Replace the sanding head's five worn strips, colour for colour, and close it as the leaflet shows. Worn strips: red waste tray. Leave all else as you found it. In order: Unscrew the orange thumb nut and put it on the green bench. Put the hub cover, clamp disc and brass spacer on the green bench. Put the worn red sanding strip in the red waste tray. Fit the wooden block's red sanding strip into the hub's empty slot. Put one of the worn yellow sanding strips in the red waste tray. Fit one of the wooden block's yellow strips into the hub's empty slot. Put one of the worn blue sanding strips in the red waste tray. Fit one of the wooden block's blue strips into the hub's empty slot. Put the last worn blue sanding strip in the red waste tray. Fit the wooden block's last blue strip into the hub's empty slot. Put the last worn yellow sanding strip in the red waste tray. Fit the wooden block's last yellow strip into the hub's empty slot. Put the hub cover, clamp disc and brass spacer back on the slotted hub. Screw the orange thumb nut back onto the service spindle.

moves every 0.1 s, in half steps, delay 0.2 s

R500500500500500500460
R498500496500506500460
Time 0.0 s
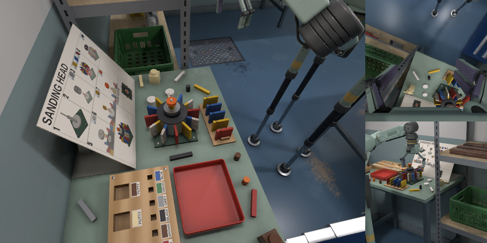C553 R540586435500600500556500417120e579555359

R497500489500518500460
R492500476500540500460
R489500462500562500460e511514480
R485500449500582500460e515518476
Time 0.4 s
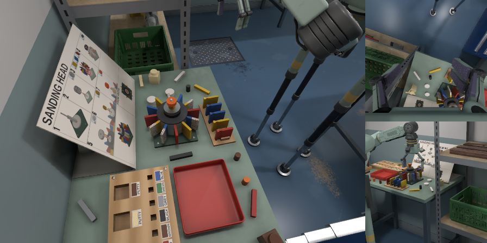C553 R540586433500600500544500410101e579558358

R482498438500598500460e521518473
R482498438500600500461e528506474
R483498445500590500500e528500477
R489498456499574501500e526490484
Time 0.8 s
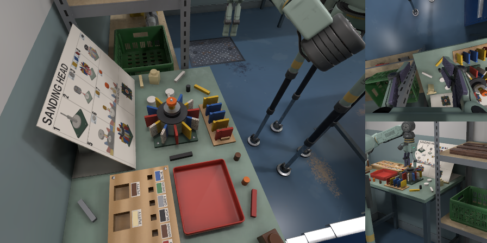C553 R536586421500600501481501402065e583561352

R491500472499548501500e521490490
R494500483499528501500
R498500493500512500500
hold
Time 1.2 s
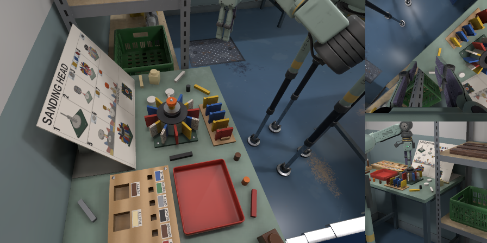C553 R534586414500600500444500417044e587560350

hold
hold
B504499500
B515495500
B530490500
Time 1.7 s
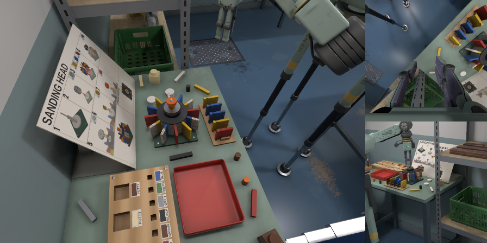C553 R534586414500600500443500418044e587560349

B543486500
B551483500
B551483500
B545485500
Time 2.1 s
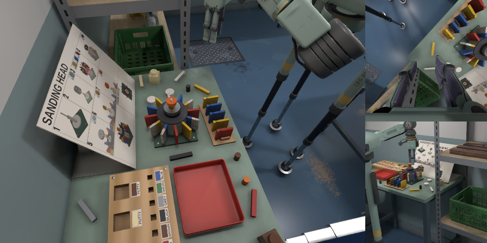C553 R518586409500600500443500418044e571560345

B532489500
R504496501 B517495500
hold
hold
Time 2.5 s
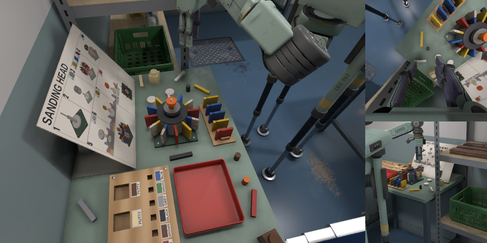C553 R502586405500600500443500418044e556560341

hold
hold
hold
hold
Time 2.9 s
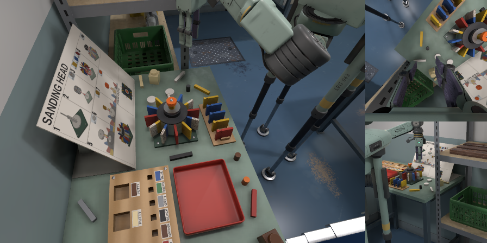C553 R503586405500600500443500418044e556560341

R497500489500496500500
R492502476500492500500
R486504454500486500500
R480506434499482499500
R475506416499476499500
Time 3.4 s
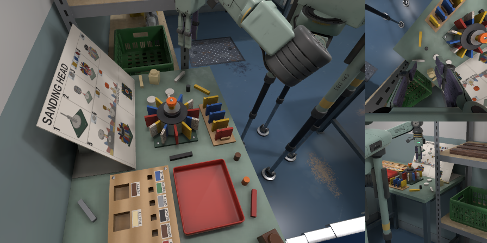C553 R502586401500600500446500416044e558561339

R474508406500472500500
R472508402499470501500
R471510400499470501500
R469514402499472501500e531490488
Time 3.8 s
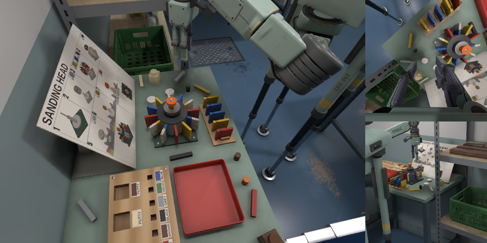C553 R497587384500600500463501407044e564563334

R471518409500474500500e532478492
R475524419499476501500
R480532431499480501500
R488534458499488501500
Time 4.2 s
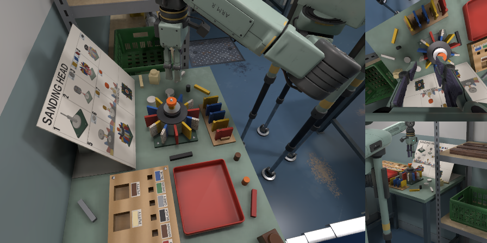C553 R491591364501600501482501402044e570562332

R494528480499494501500
R498514496
hold
hold
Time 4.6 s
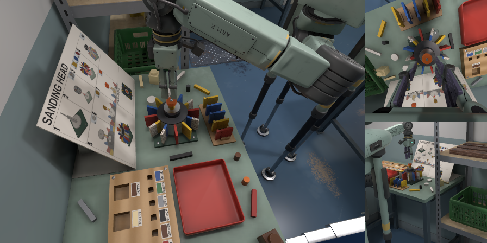C553 R489597356500600500490500401044e571565330

hold
R500512500
R499526499
R497540497
R499546499
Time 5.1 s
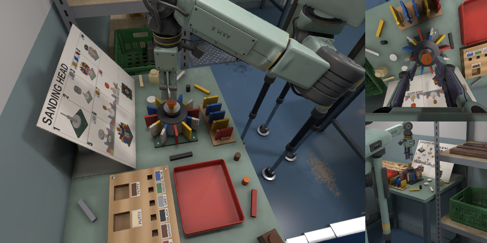C553 R489598356500600500490500401044e571566330

R501542499
R500530500500498500476
R500516500500496500500
R500504500500490500500
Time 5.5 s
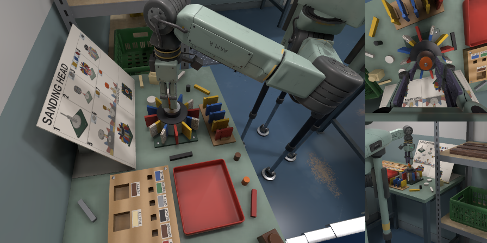C553 R489607355500600500490500401044e572570328

R500500500500468500500
R499500499500440500500
R500500500500410500500
R500500500500390500500
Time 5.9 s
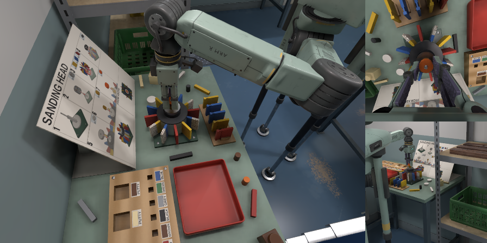C553 R489608355500600500506500400030e572569328

R500498500500382500500
R500498500500380500500e510466510
R500498500500378500500
R500498500500380500500
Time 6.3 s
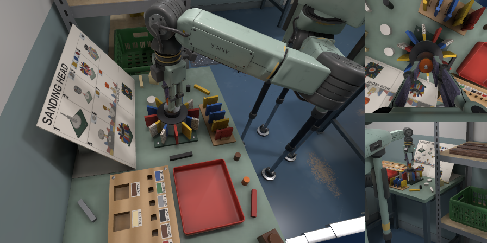C553 R489608355500600500575500434030e574564329

R500498500500378500500e504478507
R500498500500378500500e500492503
R499498501500378500500
R497498500500378500500e497500500
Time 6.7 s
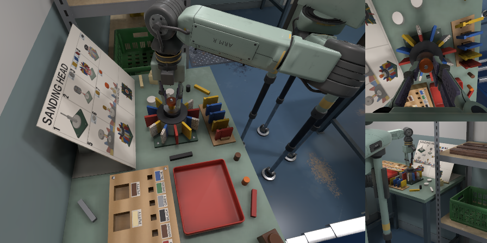C553 R489608355500600500599500515030e575559331

R497498500500378500500
R497498500500378500500e497508497
R499498499500376500500
R499498499500378500500e499506499
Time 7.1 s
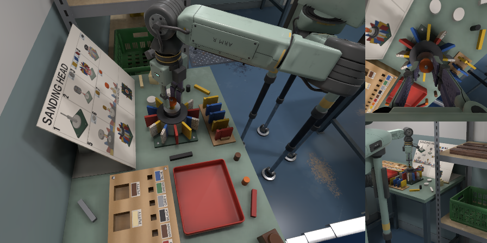C553 R489608355500600500551500586029e575559331

R499498499499378501500e501504499
R499498499499378501500e499498501
R499498499497378500500e500500500
R499498499499376499500
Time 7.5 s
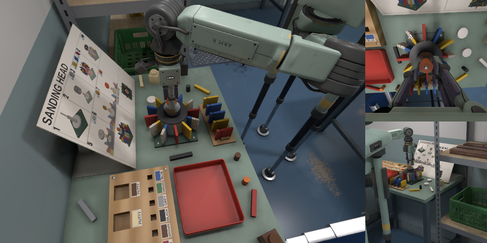C553 R489608355500600500467500594029e575559331

R499498499500380500500e497502500
R499498499499378499500e499498501
R499498499499380499500e497504500
R499498499499378499500e499498501
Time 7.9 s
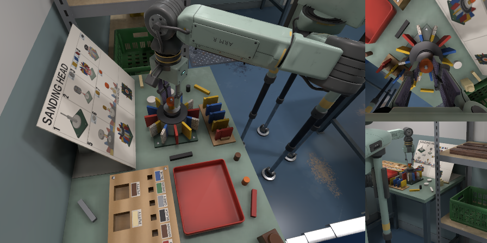C553 R489608355500600500406500535029e575559331

R499498499500376500500
R499498499500380500500
R499498499499402499500e504478510
R499498499499428499500e497504500
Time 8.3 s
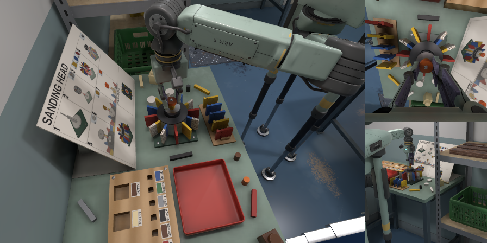C553 R489608355500600500413500450029e576556332

R499498499500462500500
R499498499500486500500e498510496
hold
hold
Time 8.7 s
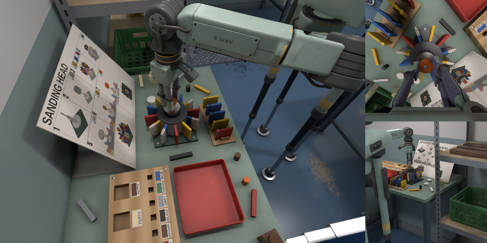C553 R489608355500600500442500418029e575557332

R500500500500500500500
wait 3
R500498500500504500511
R500498500500510500500
R500498500500534500500
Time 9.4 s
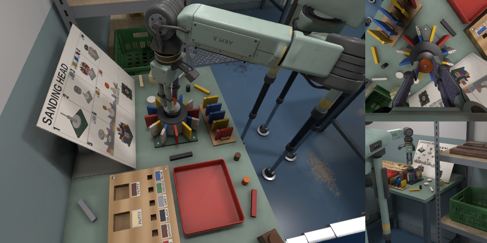C553 R489608355500600500443500418029e575557332

R500498500500562500500
R500500500500590500500
R500500500500612500500
R500500500500620500500
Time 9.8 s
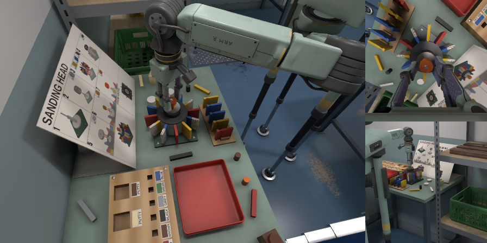C553 R489608355500600500420500439040e574560331

R500500500500624500500
R500502500500622500500e491534492
R500500500500622500500
R499500499500620500500e499504499
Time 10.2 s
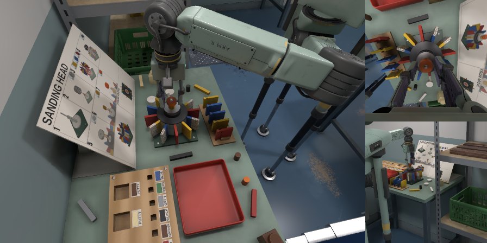C553 R489608355500600500402500522040e573567329

R500500500500620500500
R501500499500620500500e499506499
R500502500500624500500e501496501
R500500500500624500500
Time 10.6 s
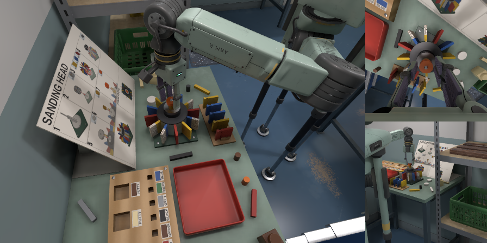C553 R489608355500600500454500589040e572569328

R501498501500622500500e500502500
R500500500500622500500e501494501
R499502499500624500500
R500500500500622500500e500500500
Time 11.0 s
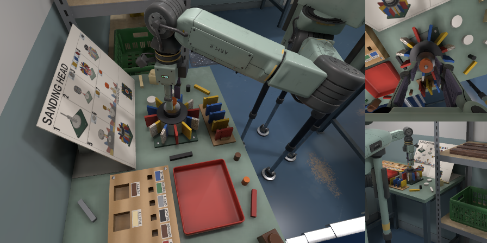C553 R489608355500600500541500591040e572568329

R500502500501622499500e503496500
R500500500500622500500
R500500500501622501500e500500500
R500500500500620500500e501494501
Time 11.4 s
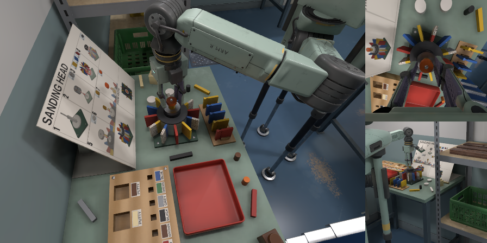C553 R489608355500600500596500526040e572568328

R501498499500620500500
R500500500500622500500e500498500
R500502500500622500500e501494501
R500500500500624500500
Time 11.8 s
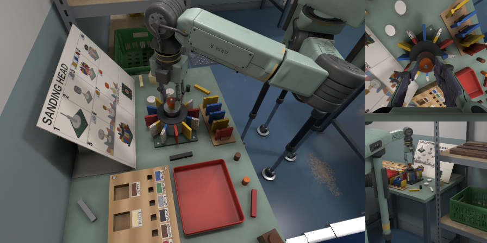C553 R489608355500600500582500443040e573568328

R499500501500616500500
R500502500500598500500
R500500500500574500500
R500498500500540500500
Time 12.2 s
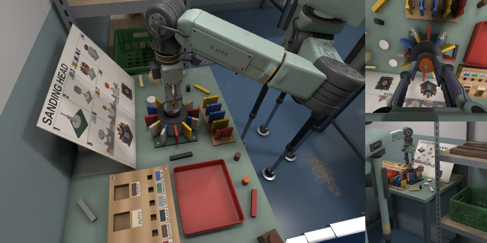C553 R489608355500600500510500401040e572571328

hold
hold
hold
R500500500500498500480
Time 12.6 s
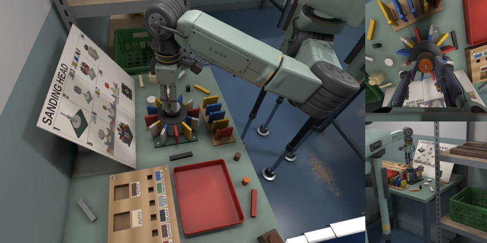C553 R489608355500600500485500401040e571572328

R500502500500490500500
R500500500500466500500
R500500500500438500500
R500498497500410500500
R501498499500390500500
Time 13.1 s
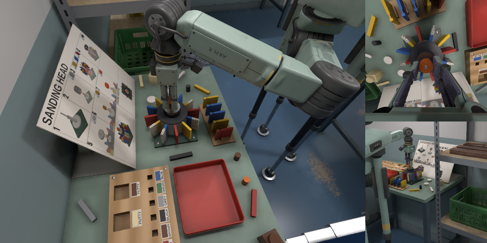C553 R489608356500600500502500400030e572571328

R501498499499378499500
R501498499499376499500
R501498499500378500500
R501498499500380500500e509462511
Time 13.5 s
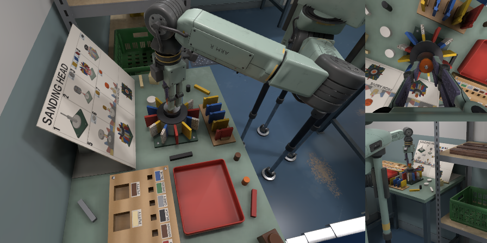C553 R489608355500600500573500431029e573566329

R500498500500376500500
R500496500500376500500e506470511
R500496500499378499500e499492504
R500496500499380499500
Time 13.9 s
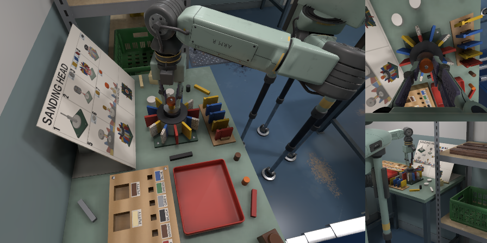C553 R489608355500600500599500512029e575559331

R500496500500380500500e499502499
R500496500500376500500
R500496500500378500500e499504499
R500496500500378500500e499500501
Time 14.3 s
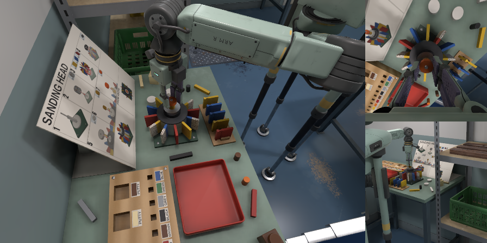C553 R489608355500600500554500584029e575558331

R500496500500376500500e497508497
R500494500500376500500e499498501
R499494499500376500500e499498501
R499494499500378500500e499498501
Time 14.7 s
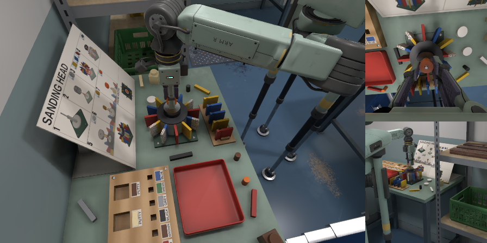C553 R489608355500600500469500595029e575559331

R499494499500376500500e499492504
R499494499499378499500e499498501
R499494499499378499500
R499494499499378499500e497500500
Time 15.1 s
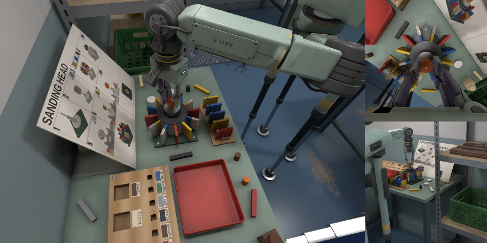C553 R489608355500600500407500536029e575559331

R499494499499378499500e497498503
R499494499499382499500
R499494499499402499500
R500494497499426499500
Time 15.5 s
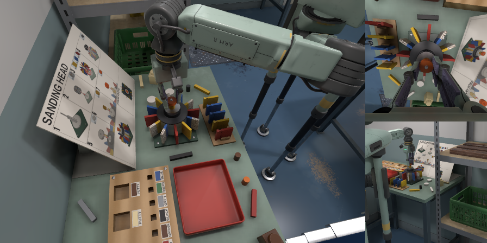C553 R489608356500600500412500452029e576558331

R500494497499462499500
R500494497500486500500
hold
hold
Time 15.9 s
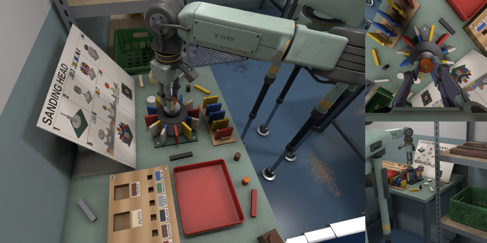C553 R489608356500600500441500419029e576554333

R500494497500502500511
R500496497500510500500
R500496497500534500500
R501496501500562500500e493522490
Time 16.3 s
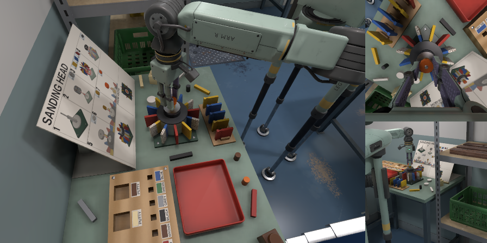C553 R489608356500600500441500419031e576554333

R501502501500590500500
R500504500500610500500
R500502500499622499500
R500500500500622500500
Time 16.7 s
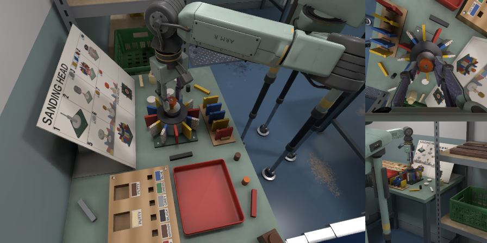C553 R489608355500600500409500458040e575560330

R500500500500622500500
R500500500500620500500
R500500500500620500500
R500502500500622500500e494514497
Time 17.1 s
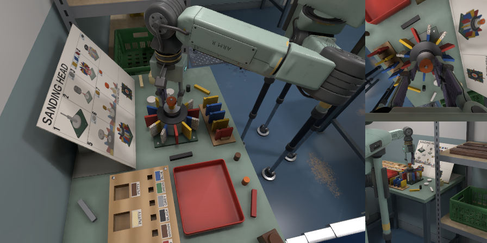C553 R489608355500600500410500543040e573566329

R500500500500622500500e497504500
R500500500500620500500
R500500500500622500500e501496501
R500502500500622500500
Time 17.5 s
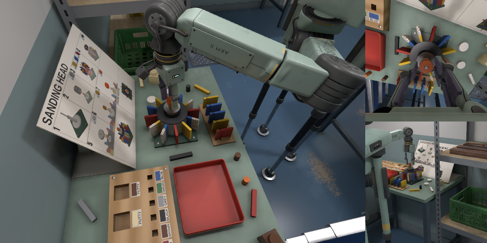C553 R489608355500600500476500597040e572568328

R500498500500620500500e499506499
R500500500500620500500e501494501
R499500499500620500500
R500500500500622500500e499506499
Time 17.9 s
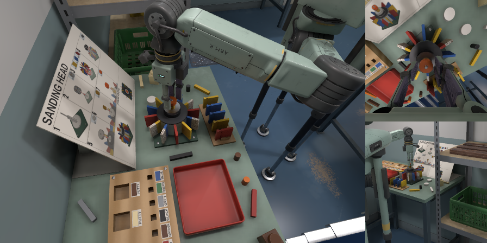C553 R489608355500600500560500580040e572568329

R500500500501624501500e503494500
R500500500500622500500
R500500500500622500500e497504500
R500502500500622500500e501496501
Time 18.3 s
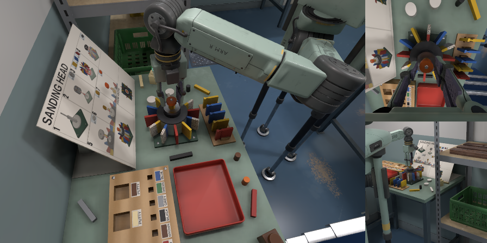C553 R489608355500600500600500505040e572568329

R501500499500622500500
R501498501500622500500e500502500
R499500501500622500500e501494501
R500502500500620500500
